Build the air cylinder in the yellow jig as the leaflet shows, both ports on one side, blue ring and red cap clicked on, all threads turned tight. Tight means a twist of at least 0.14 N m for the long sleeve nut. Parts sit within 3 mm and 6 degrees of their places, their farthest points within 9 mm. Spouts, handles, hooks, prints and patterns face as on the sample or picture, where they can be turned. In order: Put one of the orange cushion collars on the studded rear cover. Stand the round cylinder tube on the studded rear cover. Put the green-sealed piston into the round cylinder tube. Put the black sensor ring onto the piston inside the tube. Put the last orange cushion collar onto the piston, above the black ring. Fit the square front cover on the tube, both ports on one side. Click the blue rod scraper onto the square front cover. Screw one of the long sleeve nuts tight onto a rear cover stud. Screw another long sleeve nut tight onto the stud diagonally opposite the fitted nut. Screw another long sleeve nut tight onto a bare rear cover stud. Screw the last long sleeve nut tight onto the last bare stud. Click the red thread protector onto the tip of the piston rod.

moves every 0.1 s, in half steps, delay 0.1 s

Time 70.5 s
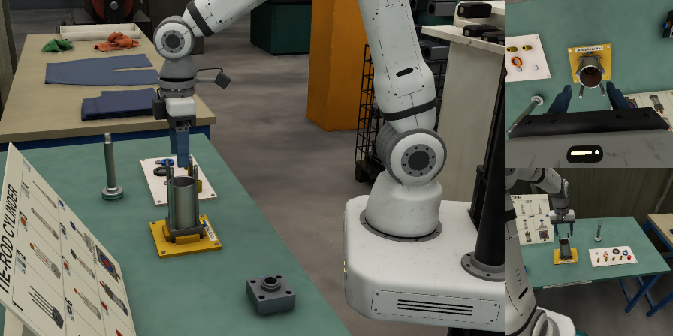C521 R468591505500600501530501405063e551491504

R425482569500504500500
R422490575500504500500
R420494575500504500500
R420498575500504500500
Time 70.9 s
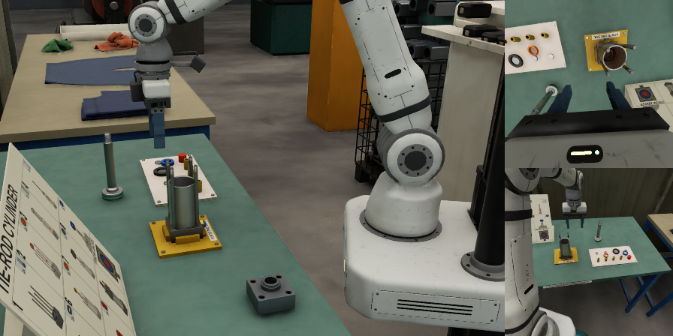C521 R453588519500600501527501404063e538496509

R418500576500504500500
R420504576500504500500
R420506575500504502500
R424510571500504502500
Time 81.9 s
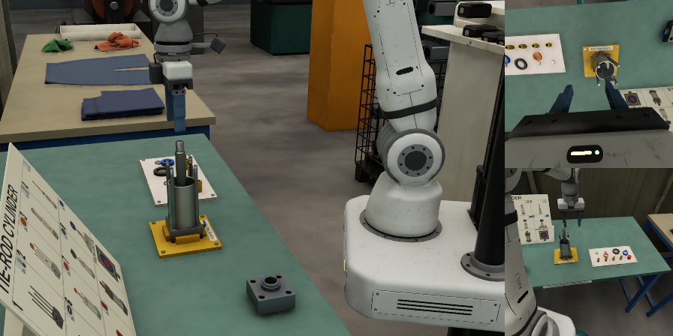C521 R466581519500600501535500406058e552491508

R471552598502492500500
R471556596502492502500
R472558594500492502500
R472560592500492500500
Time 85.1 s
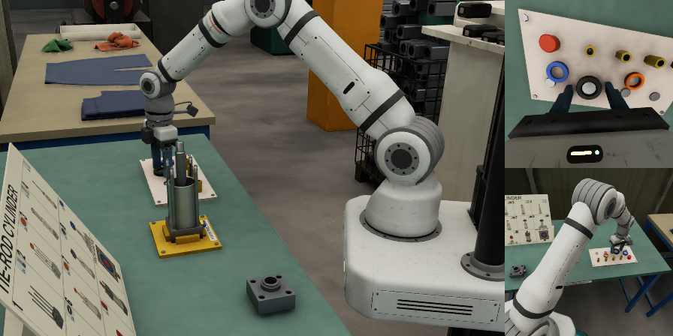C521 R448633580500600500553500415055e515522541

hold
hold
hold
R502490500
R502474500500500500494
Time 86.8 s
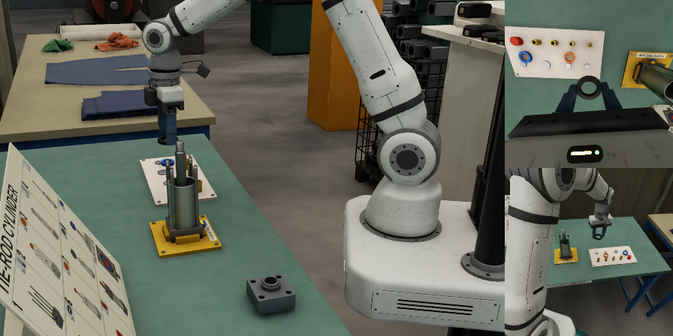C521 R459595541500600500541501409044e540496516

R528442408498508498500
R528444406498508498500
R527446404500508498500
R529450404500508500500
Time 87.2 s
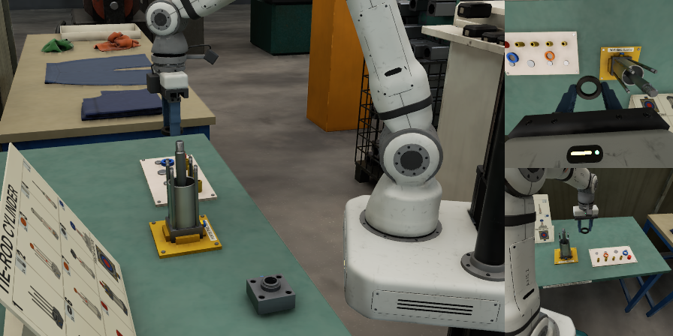C521 R464585524500600500536500407044e551491509

R530460406498508500500
R526474412498508500500
R520494431498506498500
R511510456
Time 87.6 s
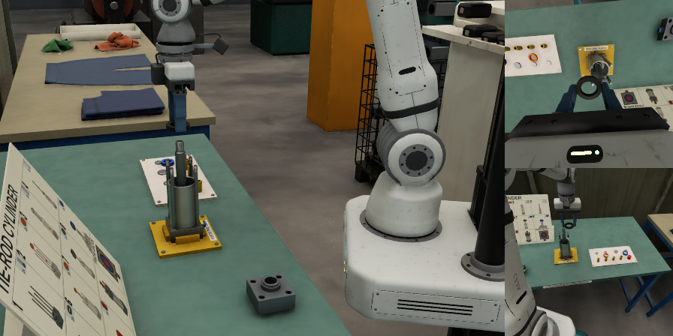C521 R469578506500600500531500405044e558489504

R506518479498502500500
R501512494500502500500
hold
hold
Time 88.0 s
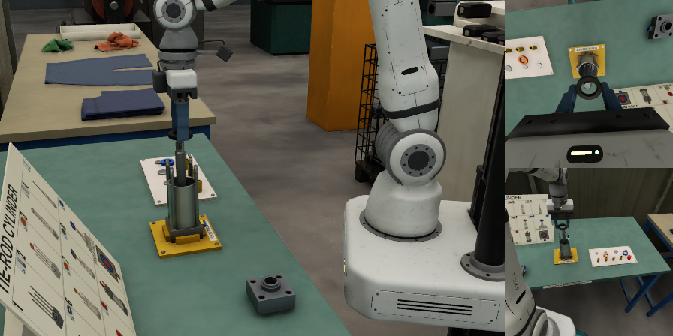C521 R470580502500600500529500404044e558489504

R498506502
R496516504
R498530504
R498540502
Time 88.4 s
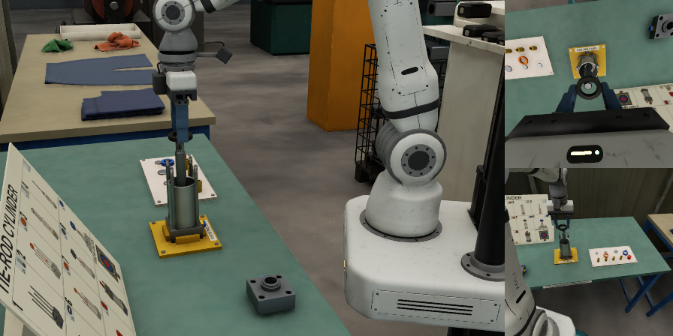C521 R470582502500600500529500404044e557489504

R500546500
R500548500
R500550500
R500548500
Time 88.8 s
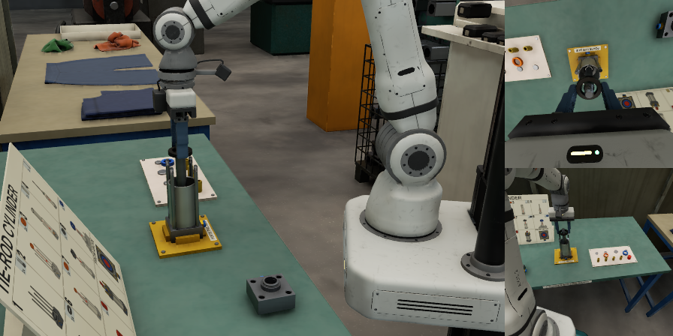C521 R470592502500600500529500404044e553490504

R500548500
R500544502
R500536502
R502526500
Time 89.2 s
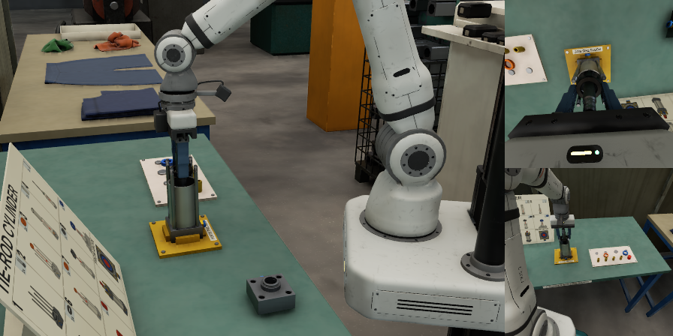C521 R470601503500600500529500404044e548492504

R500512500
R500504500
hold
hold
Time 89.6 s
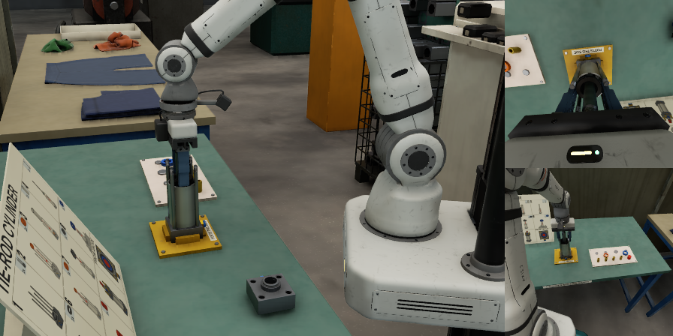C521 R470604503500600500529500404044e547492504

hold
R500498500500500500510
R500498500500500500506
hold
hold
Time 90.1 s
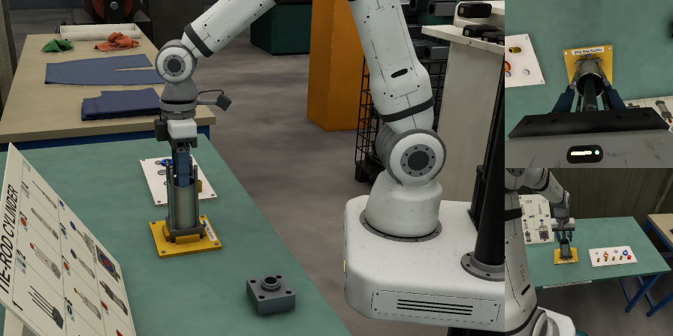C521 R470604503500600500529500404050e547492504

hold
hold
R502476500
R502450500
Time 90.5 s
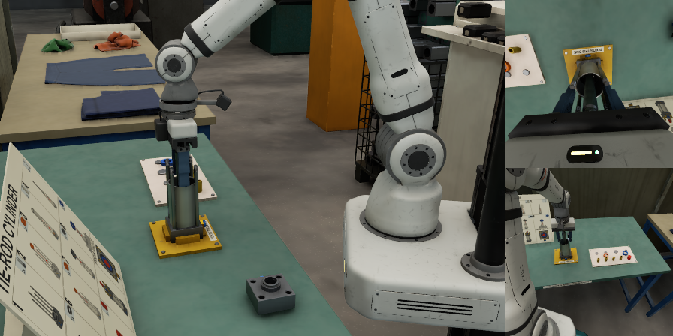C521 R470603503500600500529500404050e548492504

R500428500
R500424500
R500422500
R500426504
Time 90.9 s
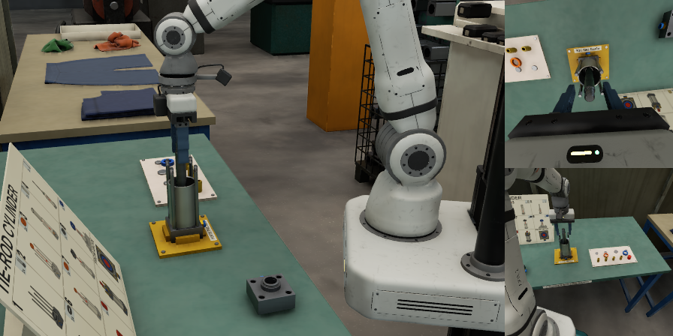C521 R470586503500600500529500404050e555490504

R498438516
R494456535500502500500
R489486564
R486514586500504500500
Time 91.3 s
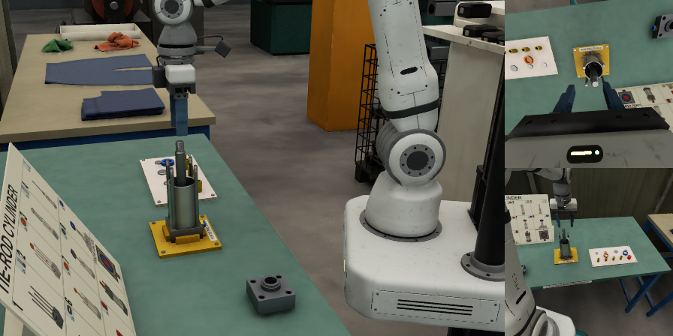C521 R469578509500600500529500404050e558489505

R481540601500504500500
R479554601500504500500
R481564599
R483570597502504500500
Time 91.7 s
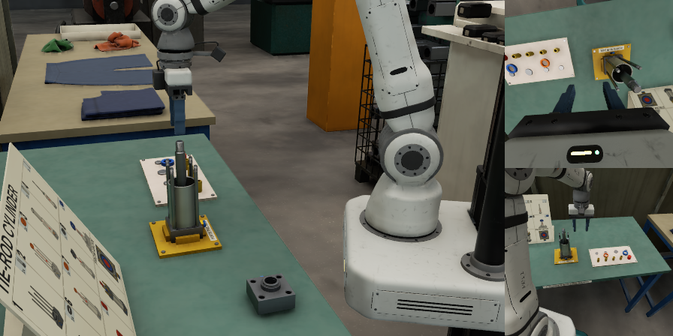C521 R466588529500600499526499404050e549492511

R485574594
R484576592502504502500
R484580588500504502500
R483582584500504500500
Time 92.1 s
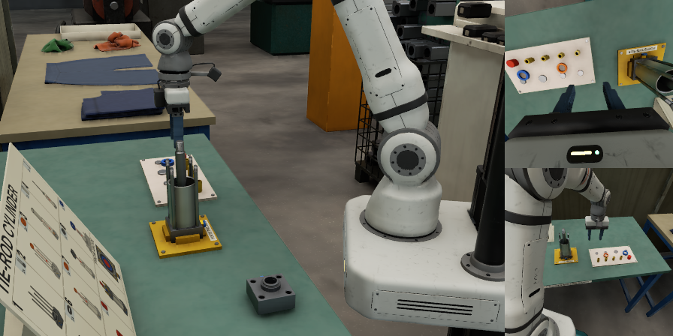C521 R463604548500600499524499403050e538497520

R485586580502504500500
R486584572
R492572553502502502500
R496552533500502502500
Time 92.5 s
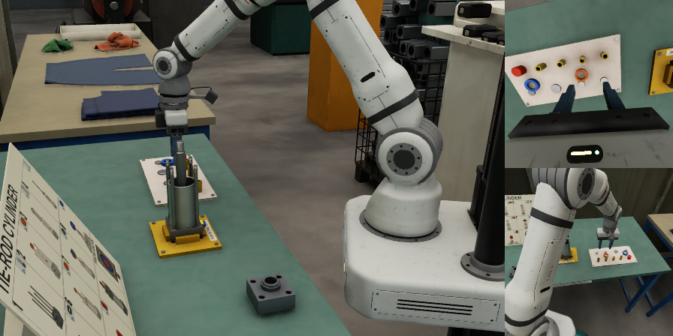C521 R460620562500600499522499402050e528506529

R500528514500502500500
R498510504
hold
hold
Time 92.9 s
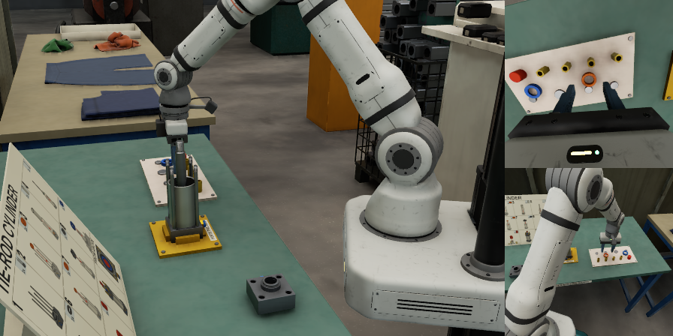C521 R460624564500600499521499402050e526508531

hold
R504514500500500500493
R506528499
R506536499
R502534500
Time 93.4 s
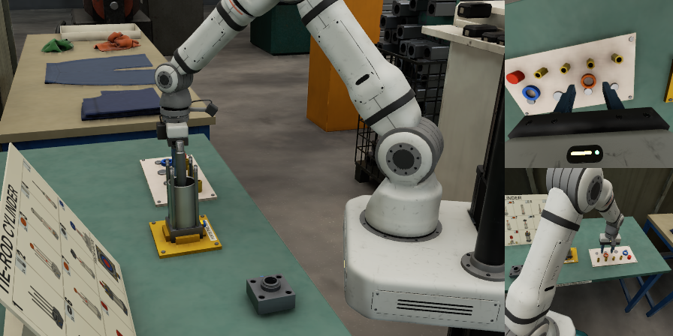C521 R460627564500600499521499402043e524509532

R500528500
R498522500
R500512500
hold
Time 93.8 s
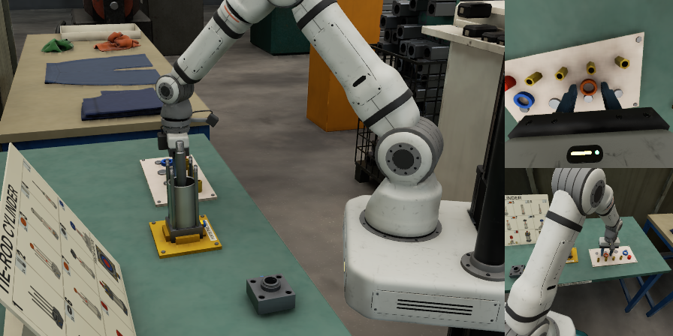C521 R461633564500600499521499402043e522511533

hold
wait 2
R500500500500500500481
hold
hold
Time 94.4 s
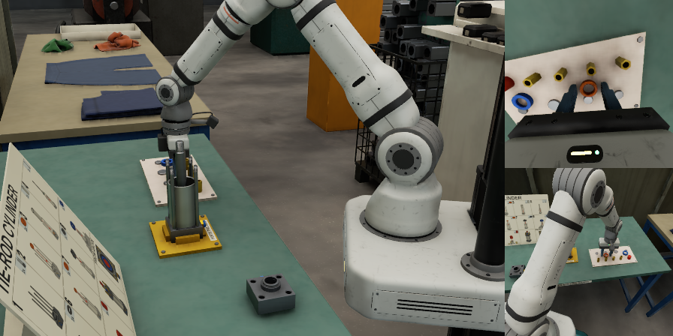C521 R461633564500600499521499402037e522511533

hold
hold
hold
R500490500500500500492
R500474500
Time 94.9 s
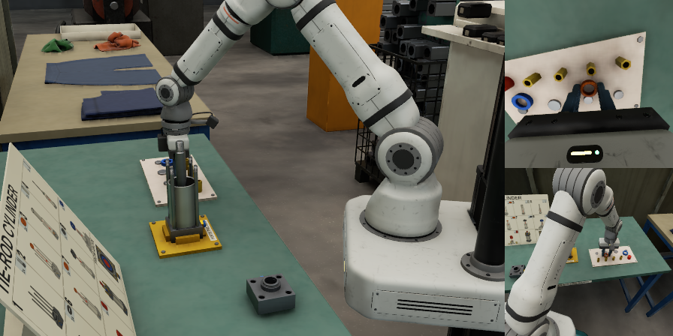C521 R461633564500600499521499402031e522511533

R501452494
R504436481
R508424463500498500500
R510418447
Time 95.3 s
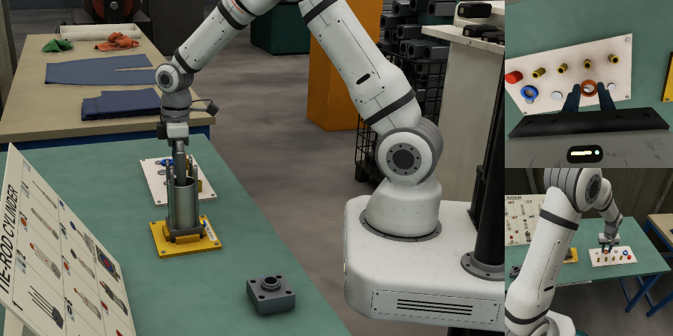C521 R461621560500600500521500402031e528505529

R513416434500496500500
R514418428
R514420424
R513424420500498500500
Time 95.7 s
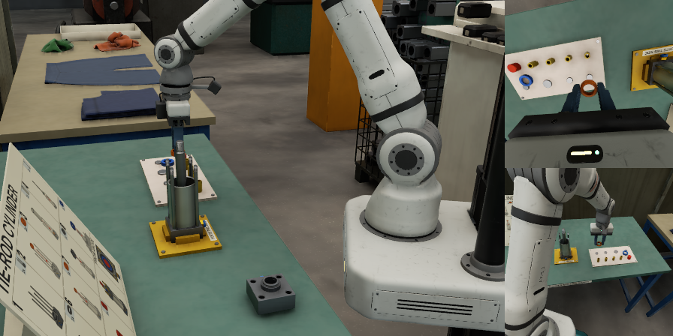C521 R463604546500600500523500403031e539497519

R513428418498496500500
R515430416498496498500
R515432416
R516436412500498500500
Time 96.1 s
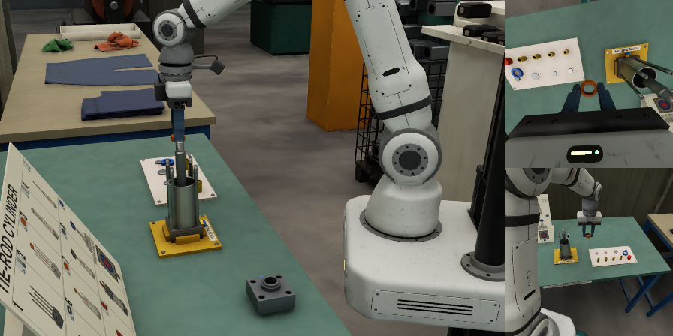C521 R466590530500600500525500403031e549492511

R516440410500498500500
R518444407498496500500
R514456412
R513474420
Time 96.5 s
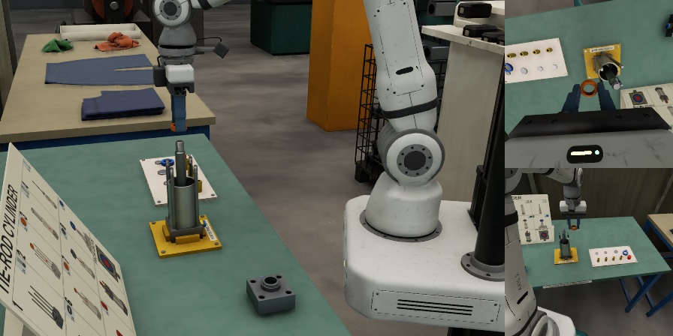C521 R469579511499600500527500404031e557489506

R511494438500498498500
R506514461
R502520482
hold
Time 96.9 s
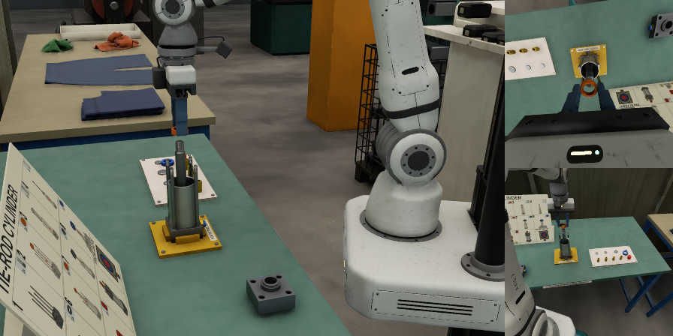C521 R470580502500600500528500404031e558489504

hold
hold
hold
R500506500
R500514502
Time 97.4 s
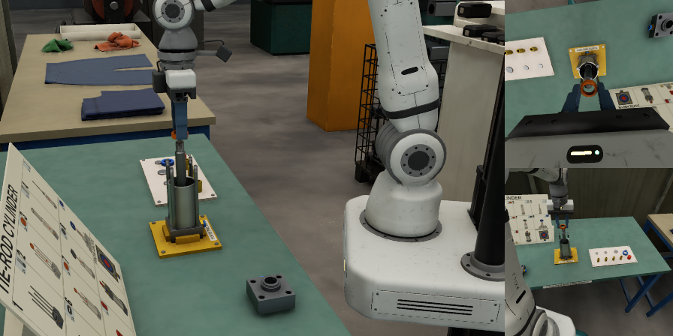C521 R470580502500600500528500404031e558489504

R500526502
R498534502
R500538500
R500538500
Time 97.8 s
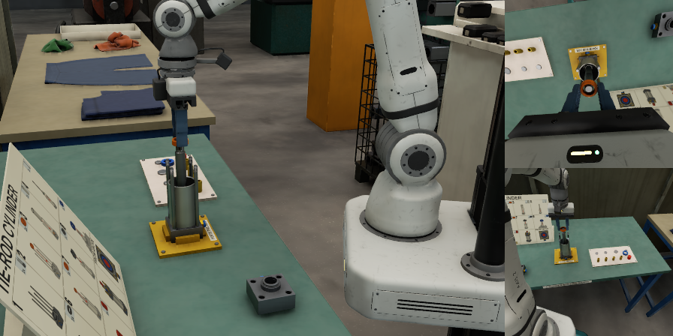C521 R470586502500600500528500404031e555490504

R500538500
R500540500
R500538500
R502538500
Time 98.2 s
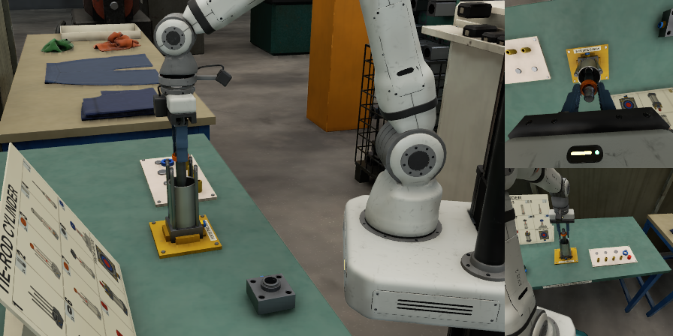C521 R470594502500600500528500404031e552491504

R500538500
R500536500
R500532502
R500522502
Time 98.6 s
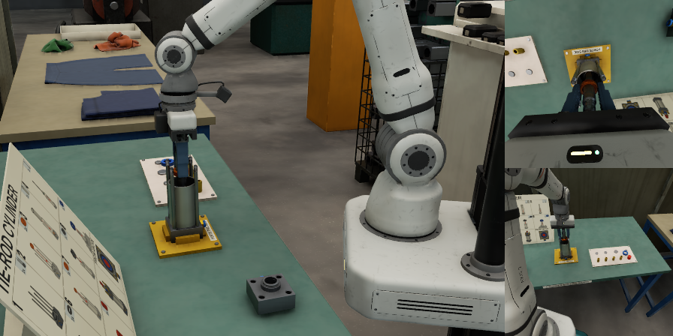C521 R470601502500600500528500404031e548492504

R500512502
hold
hold
hold
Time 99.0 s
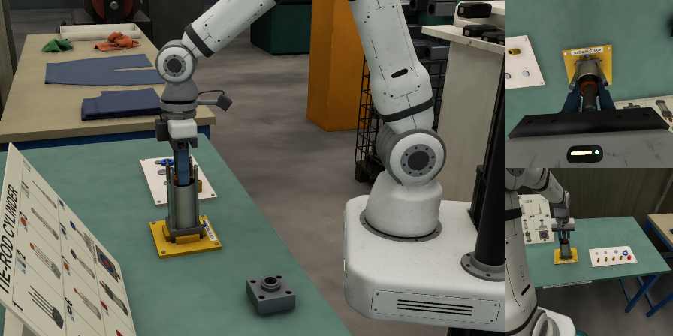C521 R470604502500600499528499404031e547492504

R500500502500500500510
R500500502500500500505
hold
R500498500
hold
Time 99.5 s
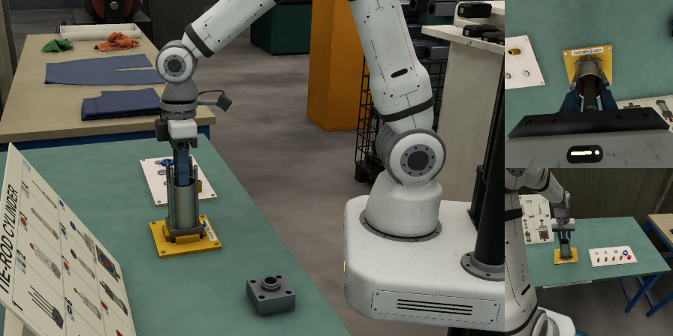C521 R470604503500600499528499404036e547492504

hold
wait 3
R500476500500500500540
R500452500500500500540
R500432500500500502540
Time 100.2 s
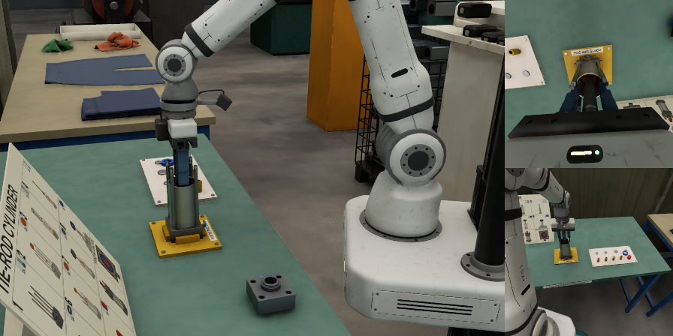C521 R470601503500600499528499404036e550491504

R502430500500500500540
R500426500500498500500
R502428498500494500500
R509434489500484500500
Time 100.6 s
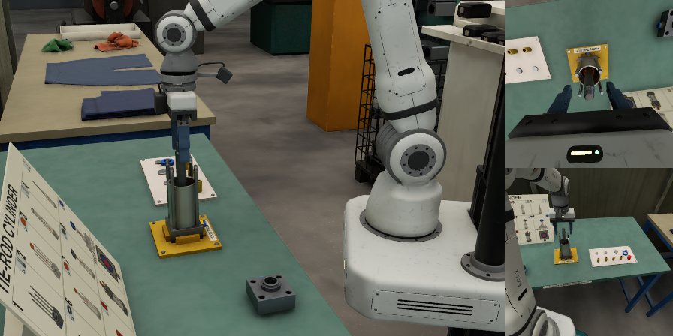C521 R470587503500600499529500404072e557489504

R519446476500474500500
R535468454500462500500
R551490436500454500500
R562514423500448500500
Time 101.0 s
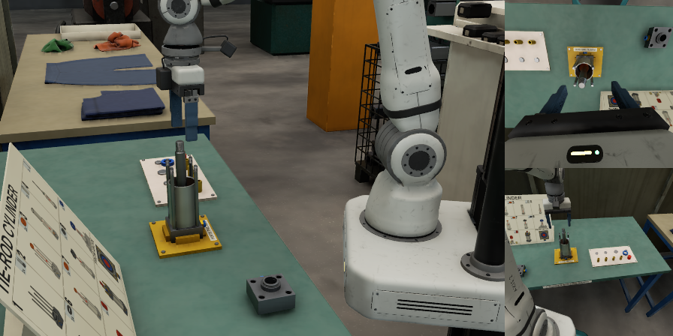C521 R475578496500600499548500412081e565488503

R565530418500444500500
R565544418500442500500
R563550418500442500500
R561556421500442500500
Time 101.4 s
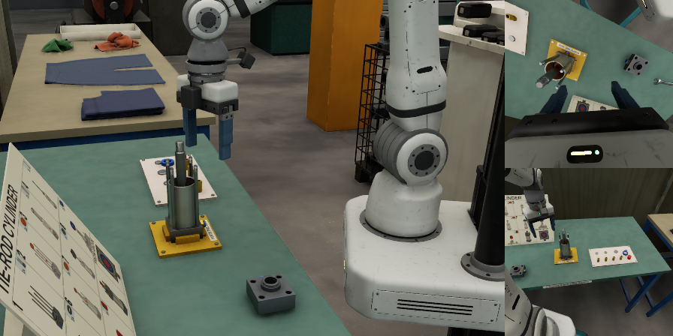C521 R488584480500600500578500437081e571487501

R560560423500442498500
R558564427500442498500
R556568427498444498500
R556572429498444500500
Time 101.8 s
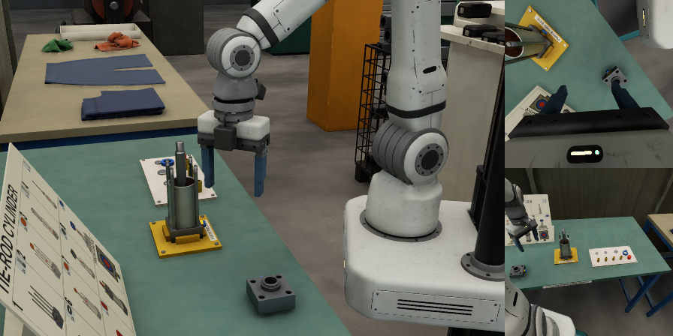C521 R501598462500600500597500478081e570487498

R553574434498442500500
R548578440500442500500
R540580447500448500500
R528570463498458500500
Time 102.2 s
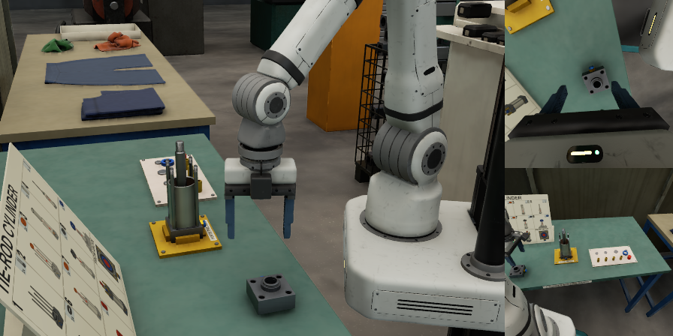C521 R510611451500600501599500513081e563489490

R516554480498470500500
R505528493498484500500
hold
hold
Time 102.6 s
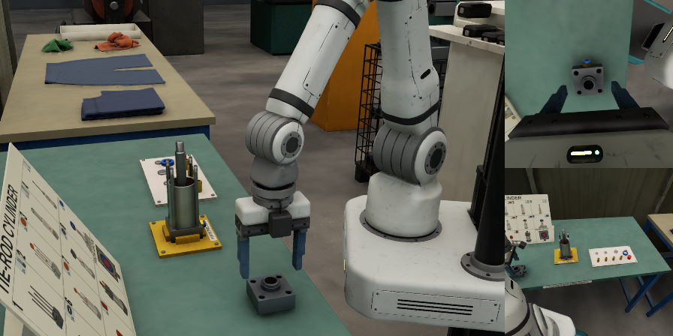C521 R513621447500600500595500531081e559490485

hold
R500500500
R500502500
R500516498
R500532498
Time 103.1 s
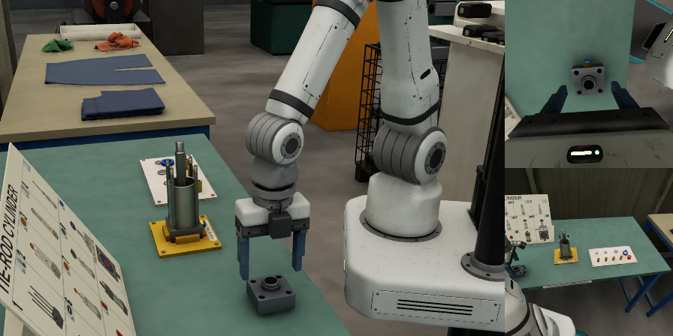C521 R513622447500600500595500530081e559491485

R500542498
R500540500
R500532500
R500524500
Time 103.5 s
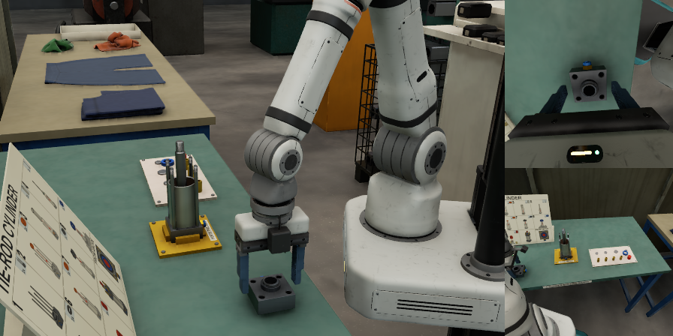C521 R513629447500600500595500530081e553493480

R500514500
hold
hold
hold
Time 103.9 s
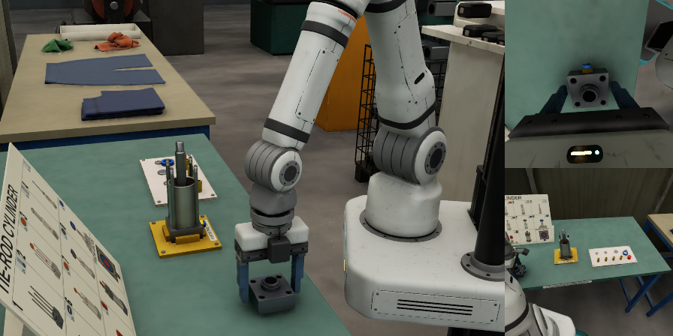C521 R513631447500600500595500530081e552494479

R500500500500500500473
hold
hold
hold
hold
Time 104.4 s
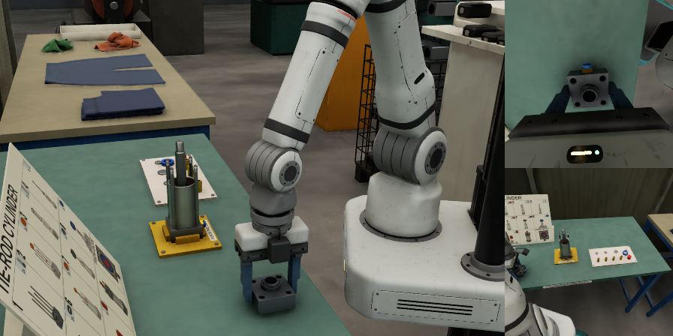C521 R513631447500600500595500530065e552494479

hold
R500488502500504500500
R498468502500508500500
R491442511500520500500
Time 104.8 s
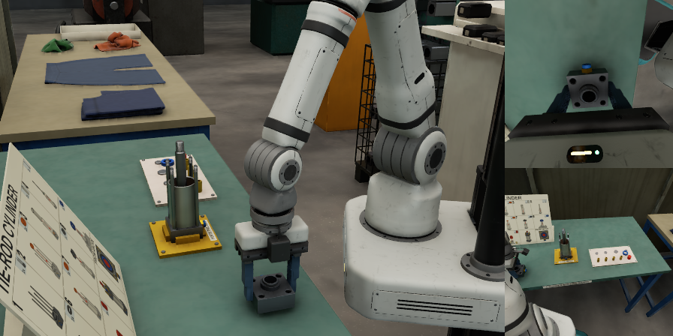C521 R513629447500600500596500528065e553493481

R479418527500534500500
R467406544500546500500
R458404553500552500500
R454408560500556500500
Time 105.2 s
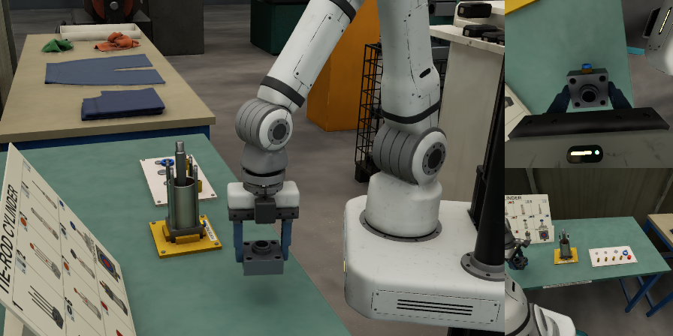C521 R507612455500600500600500500065e563489492

R449410562500556500500
R447414566500556500500
R445418569502556500500
R444420571502556500500
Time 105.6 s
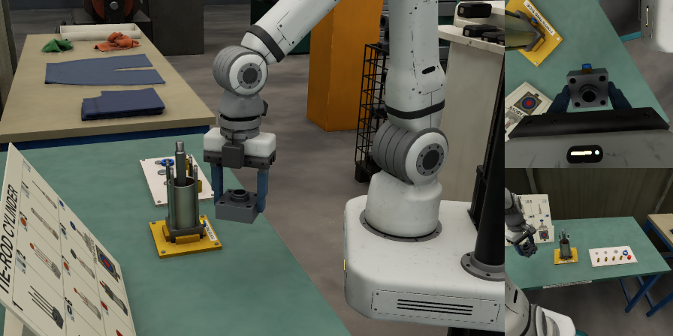C521 R497595468500600499592500462065e570487499

R442422573500554500500
R440426575500554500500
R440430577500556500500
R437436580502556500500
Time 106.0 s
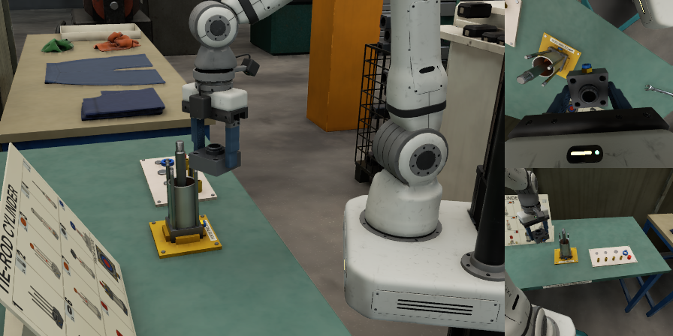C521 R485580483500600499571499430065e570487502

R435442582502556500500
R438460577500550500500
R445482567500542500500
R461506549500534500500
